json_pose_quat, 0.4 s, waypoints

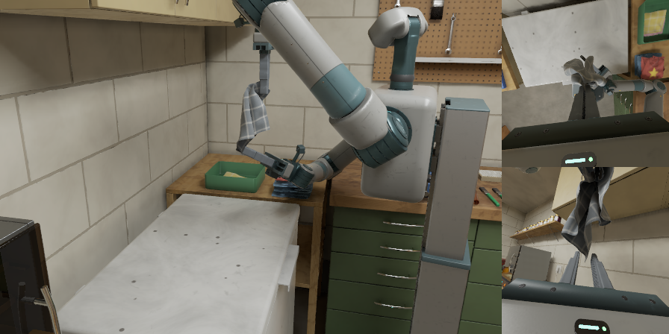R 503 82 316, 57 67 47, 76 -65 0, 28. L 445 56 506, 0 1 -100, 19 -98 -1, 2. Base. Camera -35 1243 665, 38 -87 -30, -91 -40 1
{"right": {"position": [0.503, 0.082, 0.316], "rotation": [0.361, -0.467, -0.216, -0.778], "gripper": 0.028}, "left": {"position": [0.445, 0.056, 0.506], "rotation": [0.003, -0.996, -0.094, -0.002], "gripper": 0.002}, "base": [0.000, 0.000, 0.000]}

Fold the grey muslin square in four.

{"right": {"position": [0.507, 0.086, 0.318]}, "left": {"position": [0.443, 0.056, 0.506], "gripper": 0.000}}
